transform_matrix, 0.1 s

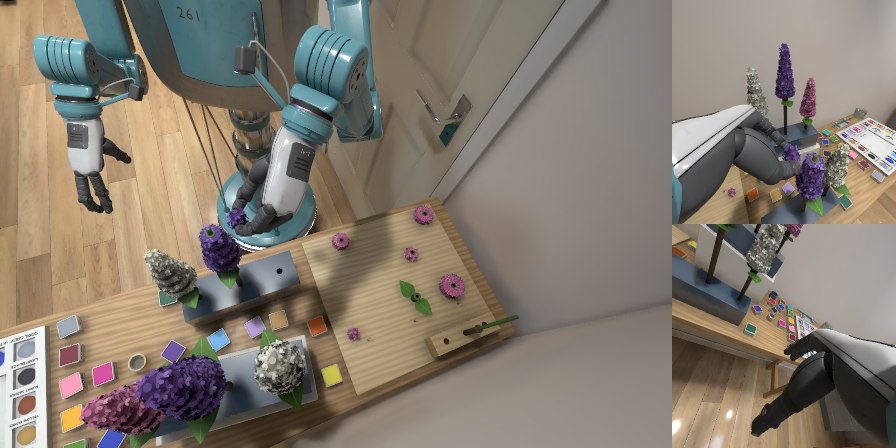R 416 -162 172, 0 0 -100, 100 0 0, 96, tips 15 -12 123, 21 106 124, 4 106 125. L 558 147 363, 19 -61 -77, -96 -29 0, 9, tips 16 -29 124, 15 -62 125, 7 -45 63. Base. Camera 751 249 761, -45 6 -89, -7 99 10
right matrix: 0.000 1.000 0.000 0.416 1.000 0.000 0.000 -0.162 0.000 0.000 -1.000 0.172; gripper: 0.096; thumb: 0.015 -0.012 0.123; index: 0.021 0.106 0.124; middle: 0.004 0.106 0.125
left matrix: 0.227 -0.956 0.185 0.558 -0.739 -0.293 -0.607 0.147 0.634 0.001 -0.773 0.363; gripper: 0.009; thumb: 0.016 -0.029 0.124; index: 0.015 -0.062 0.125; middle: 0.007 -0.045 0.063
base: 0.000 0.000 0.000

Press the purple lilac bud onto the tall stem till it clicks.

left matrix: 0.200 -0.966 0.162 0.562 -0.744 -0.257 -0.617 0.142 0.638 0.003 -0.770 0.371; gripper: 0.000; thumb: 0.017 -0.043 0.120; index: 0.018 -0.049 0.121
